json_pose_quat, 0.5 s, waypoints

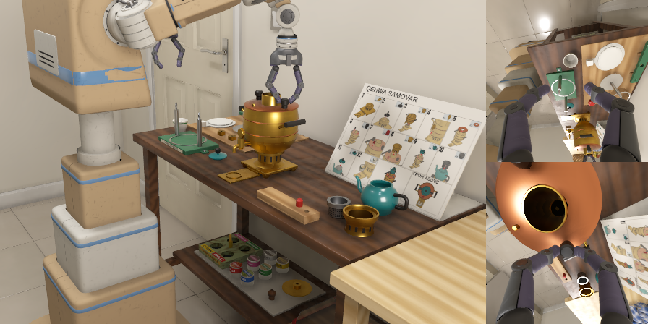R 466 -294 1020, 0 -1 -100, 87 -49 0, 19, tips 0 -18 146, 0 17 146. L 428 339 1030, -2 -25 -97, 99 -12 1, 56, tips 0 37 146, 0 -36 147. Base. Camera -538 -1492 1392, 55 76 -34, 82 -58 1
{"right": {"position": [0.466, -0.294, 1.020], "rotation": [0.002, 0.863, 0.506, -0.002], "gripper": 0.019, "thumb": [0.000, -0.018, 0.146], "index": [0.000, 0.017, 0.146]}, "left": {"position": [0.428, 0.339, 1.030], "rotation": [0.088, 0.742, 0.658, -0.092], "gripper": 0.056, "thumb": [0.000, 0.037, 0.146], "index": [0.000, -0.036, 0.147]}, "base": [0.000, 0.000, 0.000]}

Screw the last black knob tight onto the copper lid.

{"right": {"position": [0.466, -0.294, 1.029], "rotation": [0.000, 0.621, 0.784, 0.002], "gripper": 0.028, "thumb": [0.000, -0.023, 0.146], "index": [0.000, 0.022, 0.147]}, "left": {"index": [0.000, -0.035, 0.147]}}
